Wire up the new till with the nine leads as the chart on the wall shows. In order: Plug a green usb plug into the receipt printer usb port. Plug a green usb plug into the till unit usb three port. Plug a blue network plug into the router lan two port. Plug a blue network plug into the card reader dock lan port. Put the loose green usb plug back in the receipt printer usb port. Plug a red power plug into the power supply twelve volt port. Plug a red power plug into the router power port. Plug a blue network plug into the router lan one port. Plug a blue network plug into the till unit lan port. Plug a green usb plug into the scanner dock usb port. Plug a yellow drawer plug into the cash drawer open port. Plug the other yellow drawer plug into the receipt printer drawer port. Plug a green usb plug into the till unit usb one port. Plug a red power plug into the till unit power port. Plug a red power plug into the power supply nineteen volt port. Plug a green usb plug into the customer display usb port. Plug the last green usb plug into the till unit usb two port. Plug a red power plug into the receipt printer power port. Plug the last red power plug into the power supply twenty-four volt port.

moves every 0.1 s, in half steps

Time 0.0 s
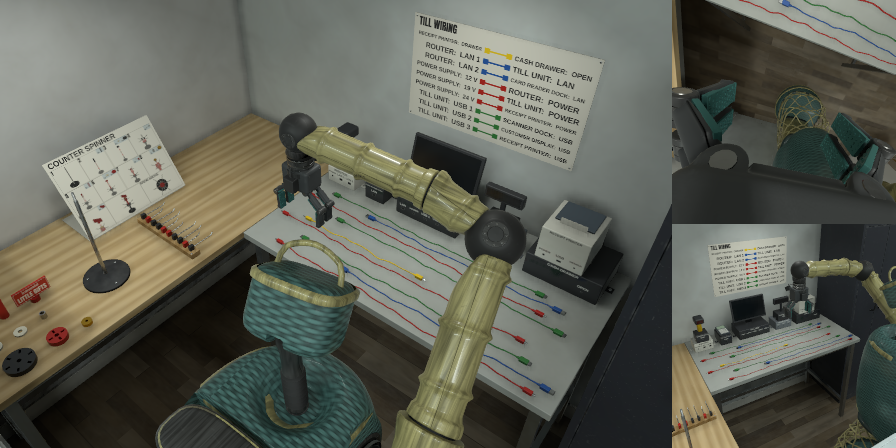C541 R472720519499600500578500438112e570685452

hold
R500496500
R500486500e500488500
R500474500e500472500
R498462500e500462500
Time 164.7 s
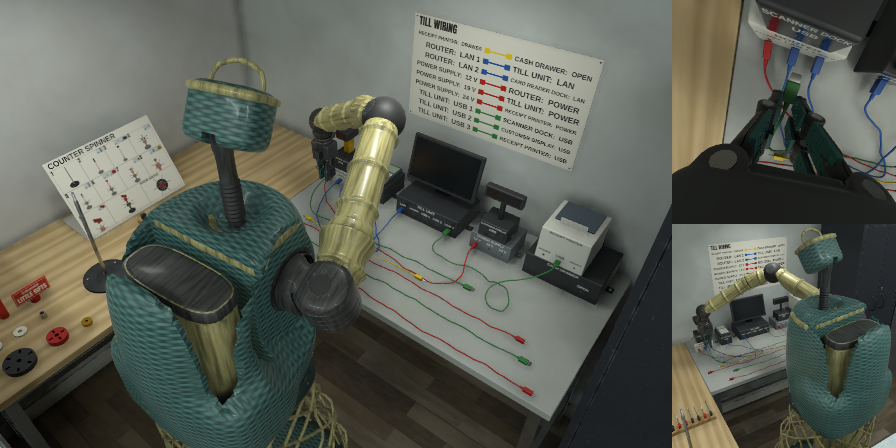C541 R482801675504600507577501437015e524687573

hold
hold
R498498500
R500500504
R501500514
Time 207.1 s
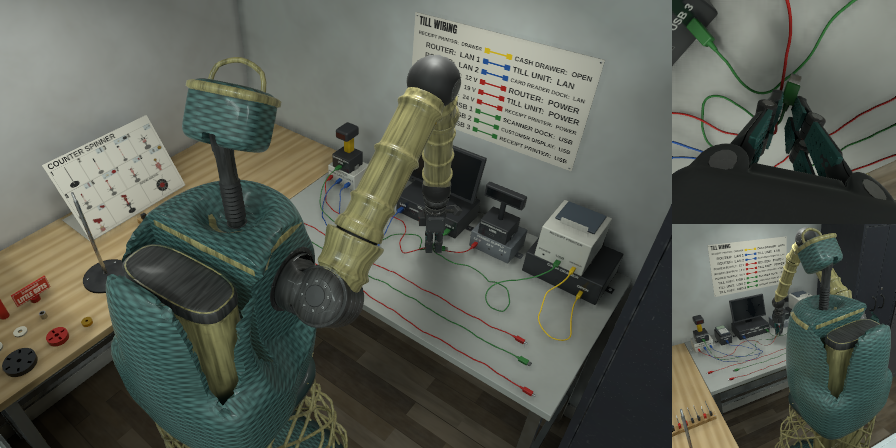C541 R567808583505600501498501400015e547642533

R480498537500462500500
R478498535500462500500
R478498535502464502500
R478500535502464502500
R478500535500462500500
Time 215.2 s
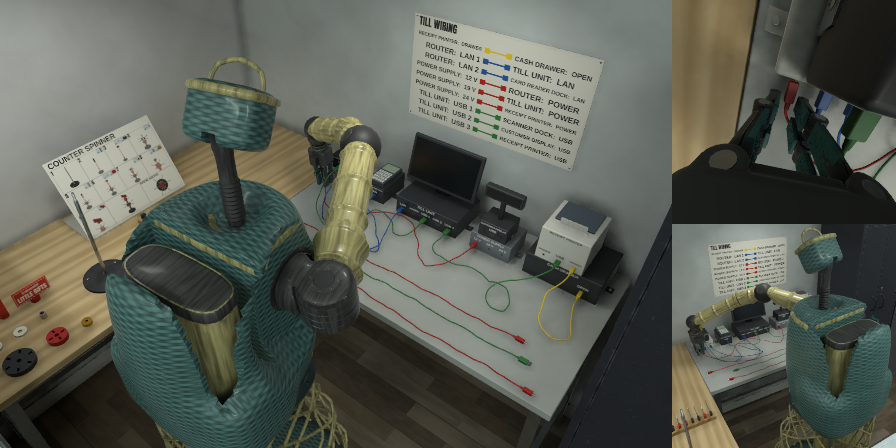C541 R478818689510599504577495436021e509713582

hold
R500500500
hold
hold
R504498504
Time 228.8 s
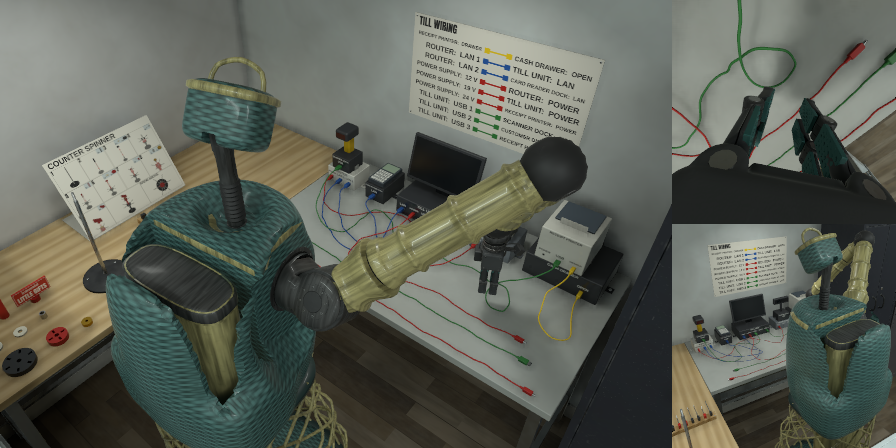C541 R603800529505600500470501405036e591648455

R552500409498530498500
R549508411498532500500
R543524424498532500500e502506464
R533542444498530498503e512514495
R522552463498526498500e515518523
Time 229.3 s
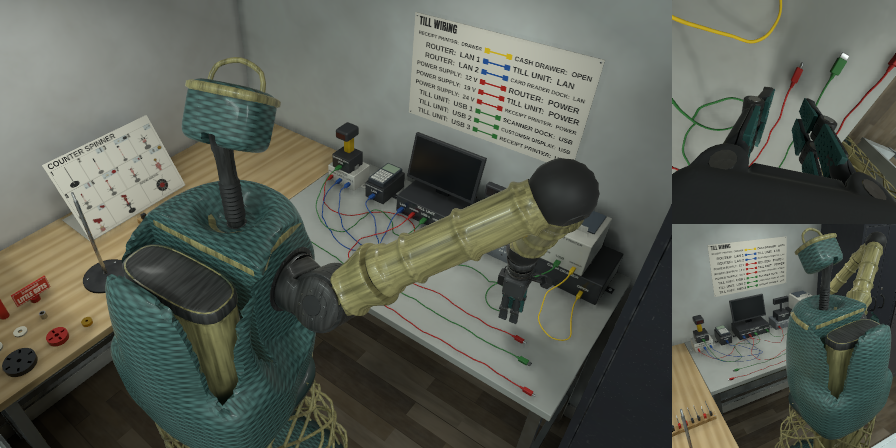C541 R615805507505600498444501417039e591649442

R511550483498520500500
R504536494500512500500
R500514500500506498500
hold
hold
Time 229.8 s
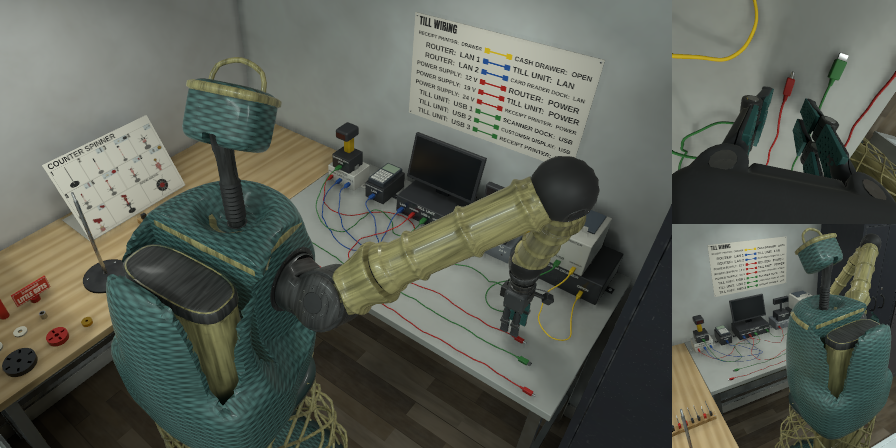C541 R616813505505600497435501424039e593651448

hold
hold
R500512502500498500490
R500526502500498502483
R500532500e517524513
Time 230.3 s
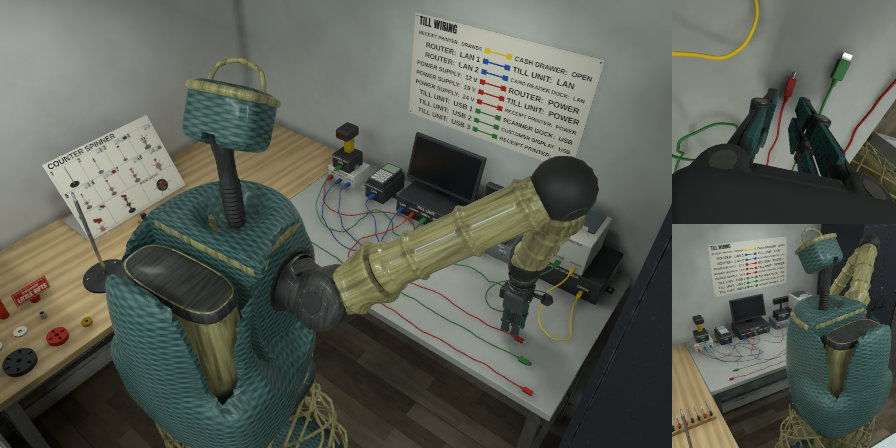C541 R616815505504600497436501423022e595653450

R500534498e515522515
R500530498e513518519
R498524500e509516517
R498514502
hold
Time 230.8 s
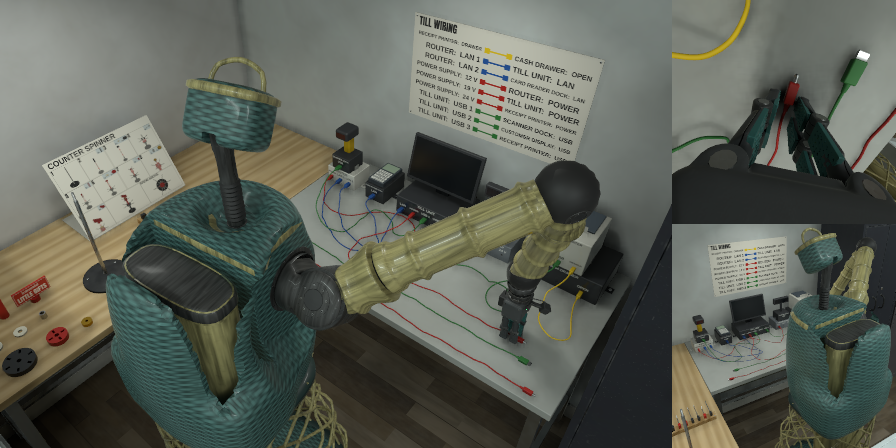C541 R616823505504600497436500423022e598658454

hold
R500500500500498500490
R500500500500498500490
R498500500500500500490
R498500500500500500488
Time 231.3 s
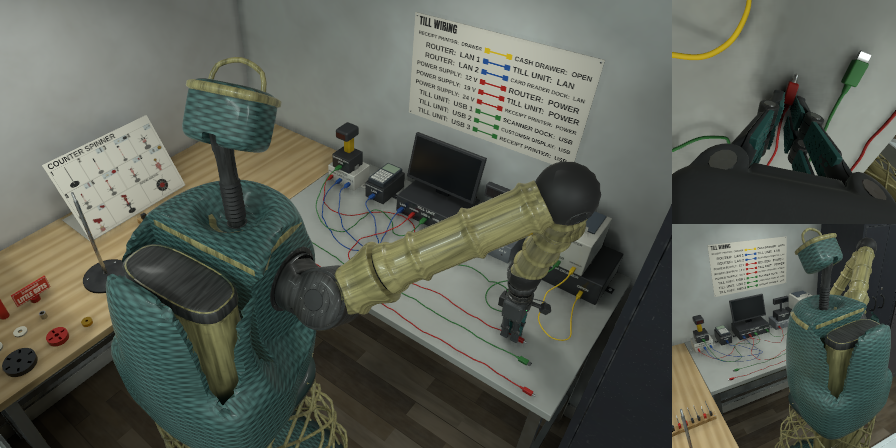C541 R616823505504600498436501423012e598658453

hold
hold
hold
hold
hold
hold
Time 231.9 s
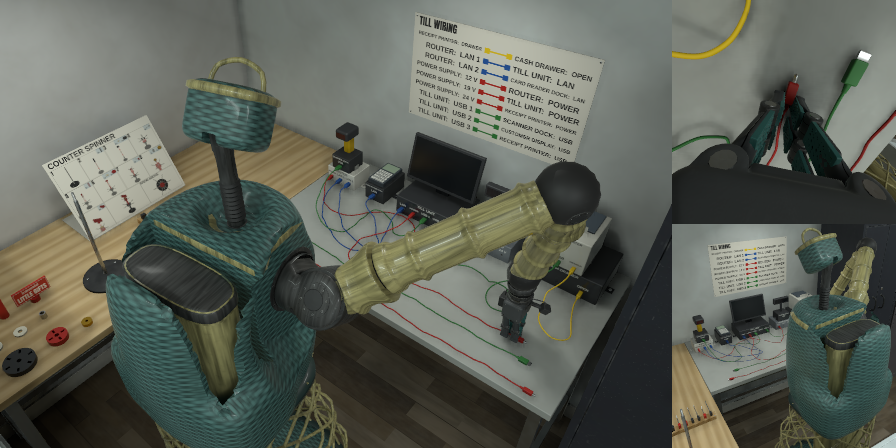C541 R616823505504600498437501423011e598658453

R500482500
R500460500500496500500e485476475
R498438500500486500500e481470453
R498426502498474498500e478470437
R498420506498466500500e474472432
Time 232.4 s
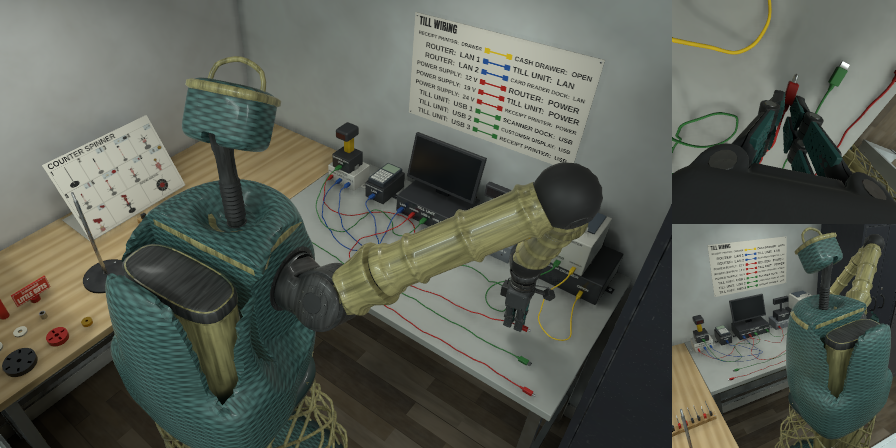C541 R616809505505600498448501415011e594652444

R495422512498464500500e476476438
R492436526500464500500
R489450541500464500500
R486470559498464500500
R484484573498464500500e512512533
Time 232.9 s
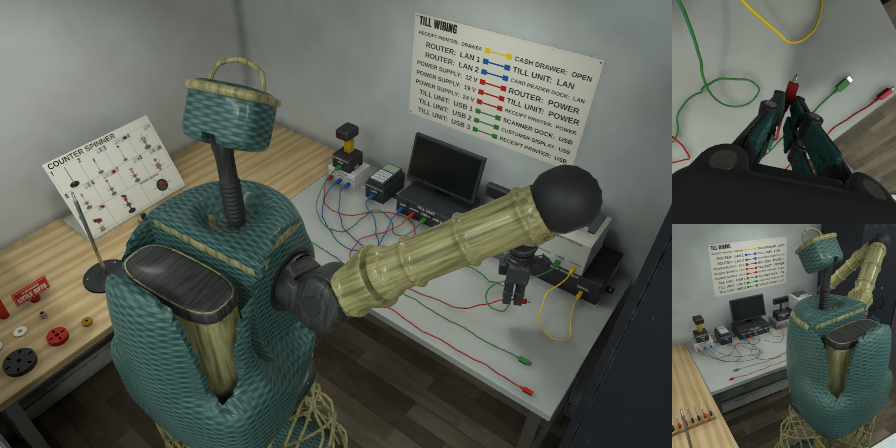C541 R614795516505600499480500402011e590648437

R479494583500464500500e519520543
R479498587502464500500e519518553
R479500589502462500500e516516561
R477500591502462500500e512518563
R477498591502464500500e510518563
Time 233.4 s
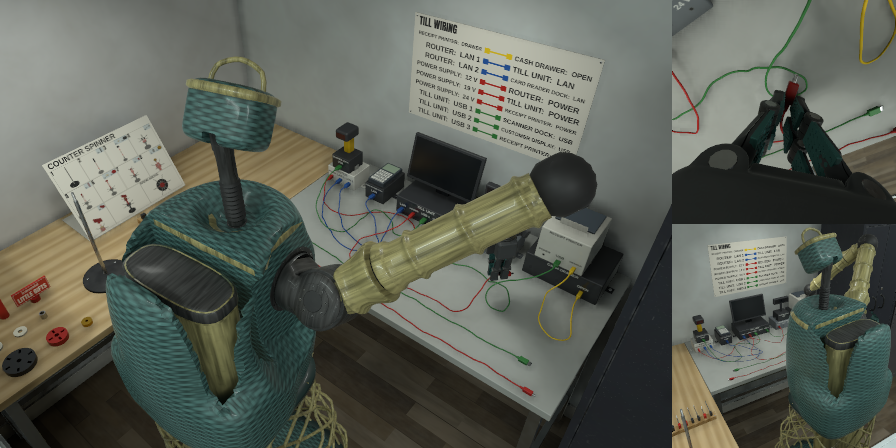C541 R609795538505600500511499401011e594652452

R477498589502464500500e510520563
R479500589502464500500e510522563
R481504585500464500500e508522563
R483514575500464500500
R488526565502466500500
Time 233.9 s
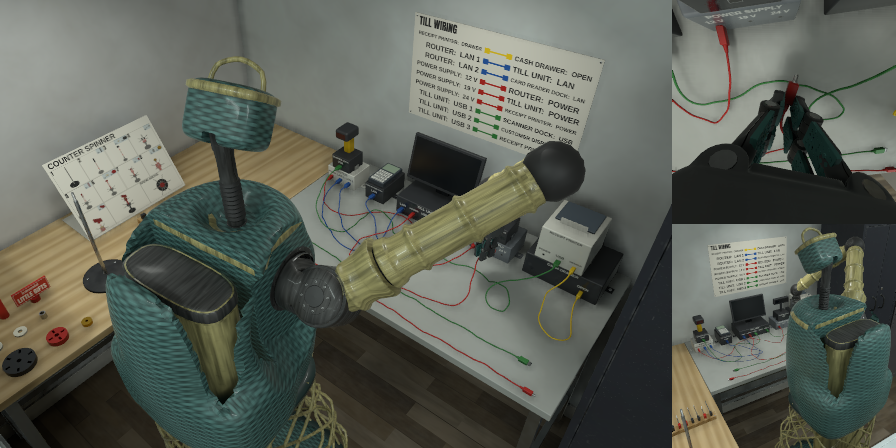C541 R604797563505600501547499412011e597658470

R495540554502466500500
R501552544502464500500e517548543
R506564534502466500500e520554535
R511570523502468500500e520554531
R509560515502474500500e517546525
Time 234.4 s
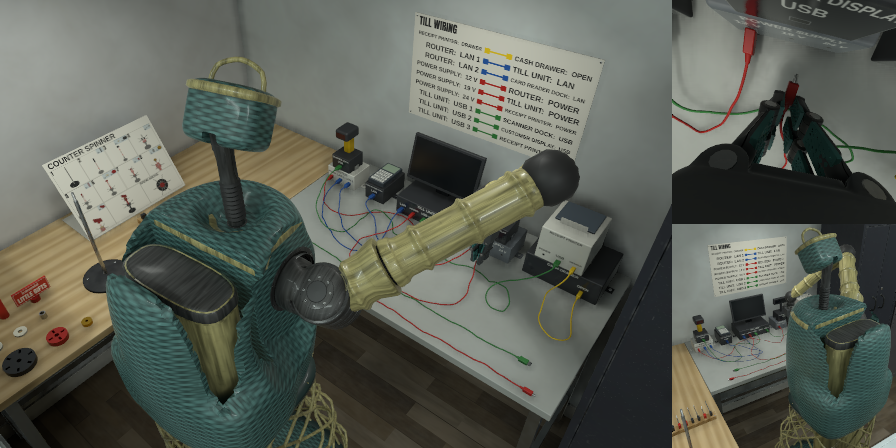C541 R605813573504600502572499431011e601671483

R508546508502480500500e511534517
R504526504e506520508
hold
hold
hold
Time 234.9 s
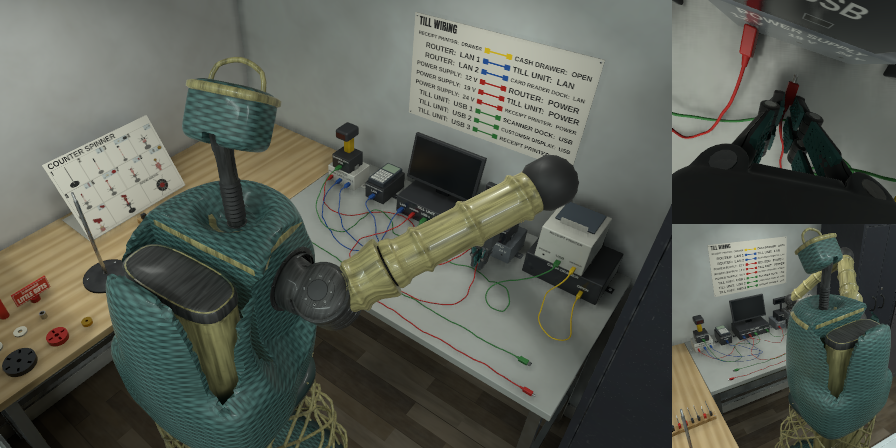C541 R606817574503600503576500435011e603676485

hold
hold
R503500512500498500500
R507500522
R509500525498500498500
R509500521
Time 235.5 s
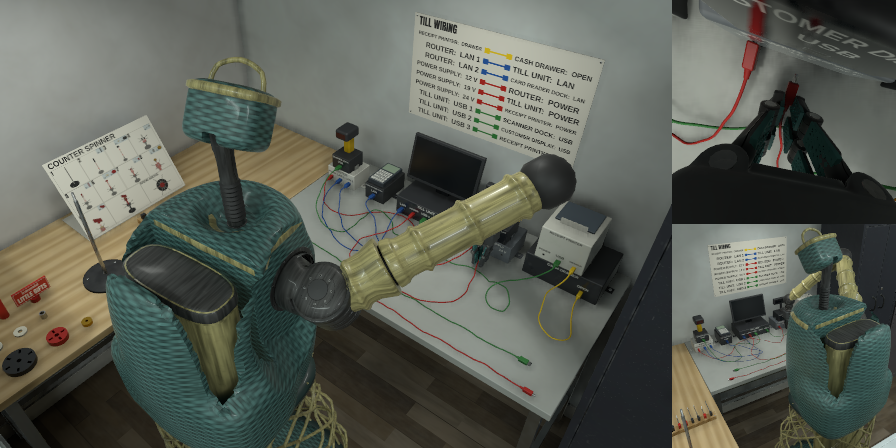C541 R607818577503600503577499436011e603677488

R509498519
R509498515
R509500515
R511500517e504512504
R513500519
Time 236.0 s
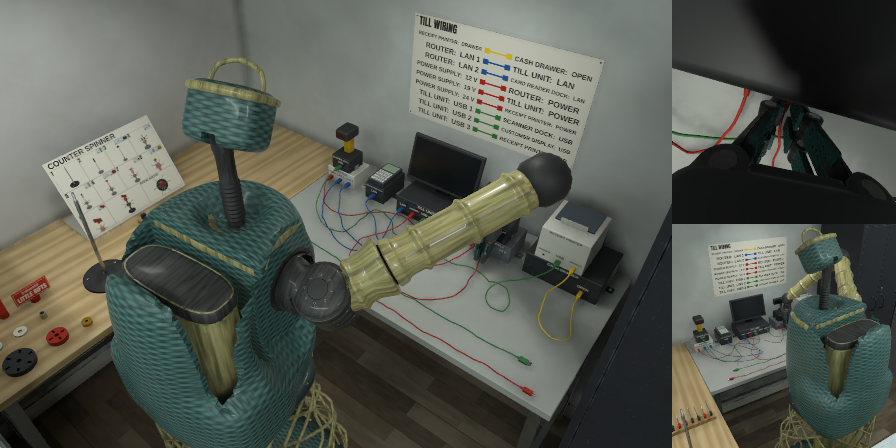C541 R609818581504600502577498436011e602679491

R515500519
R511500513
R502500502
hold
hold
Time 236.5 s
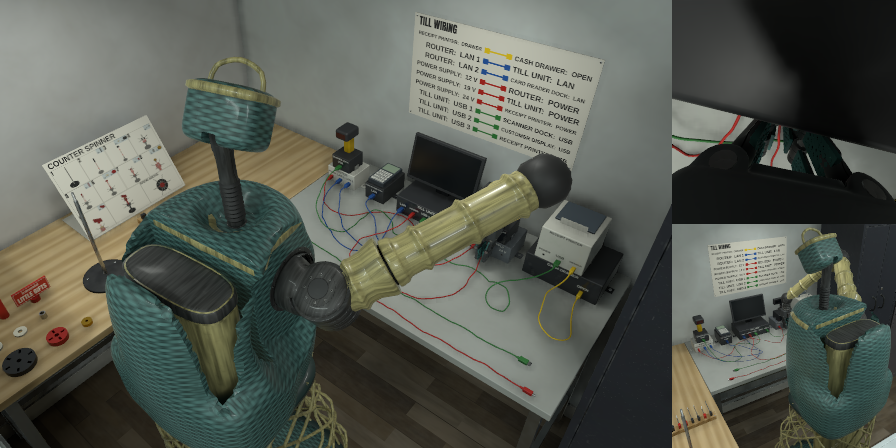C541 R610818582504600502577499436011e603679491

R502500502500498500516
hold
hold
R498498498
R498494498
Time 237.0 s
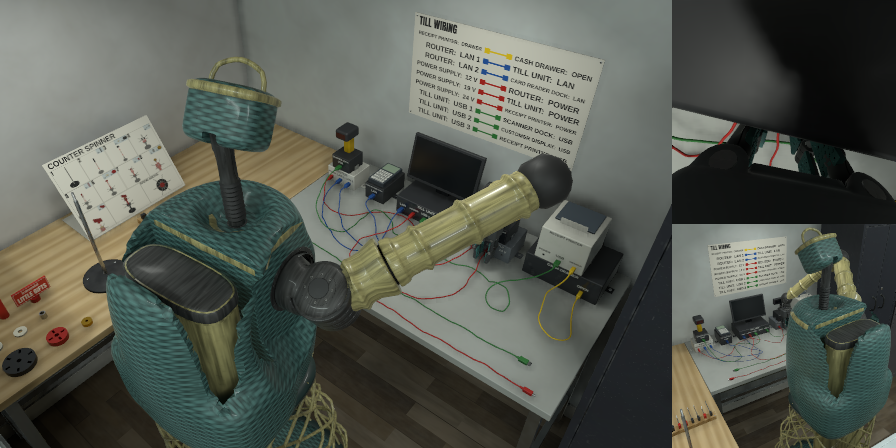C541 R611818582504600502577499436027e603679491

R498480498502502500500
R496460496500506500500
R494434494500516500500e489458475
R492414496500526498500e486448469
R492404492500534498500e482442465
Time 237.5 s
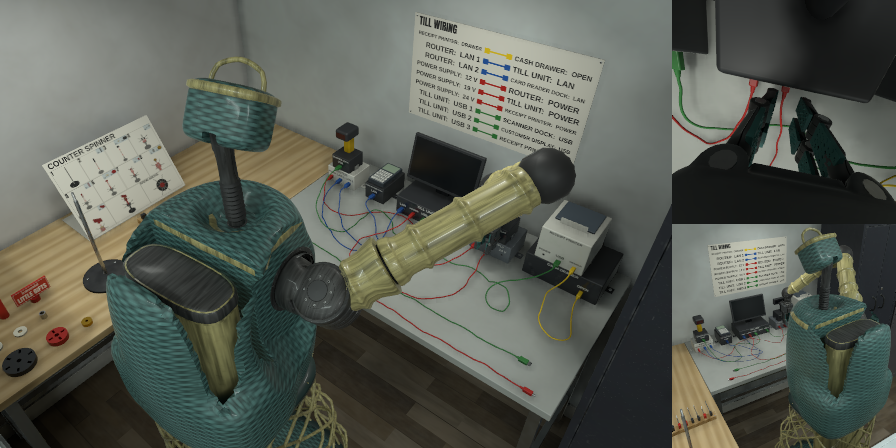C541 R610807581504600503571499430027e601671485

R493404486500536500500e478440463
R494422470498536502500e480446459
R499446454498538500503e485456455
R502476432500538500503
R505500414500536500500
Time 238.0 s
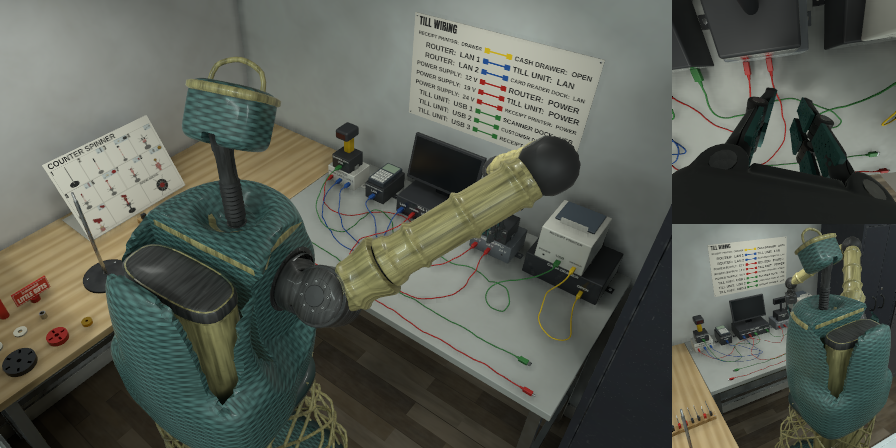C541 R609787571505600502540499408030e596657473

R508518402500536500500e498482438
R508524400498538500500e500488438
R508526398498538500500
R508526398500536500503
R508526396500536500500e496490438
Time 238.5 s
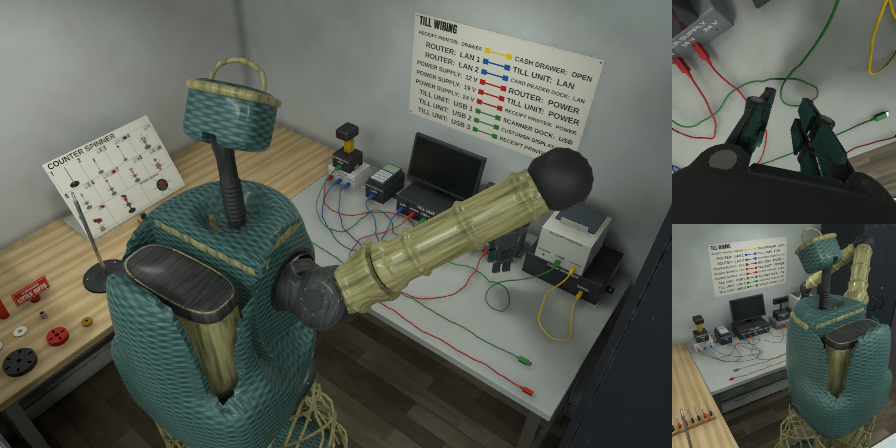C541 R611792546506600501510500400032e594653456

R508524396498538500500e493490442
R508526398498538500500e491488447
R508526398498536500503
R508526398498536500500
R508524398498536500500e487488455
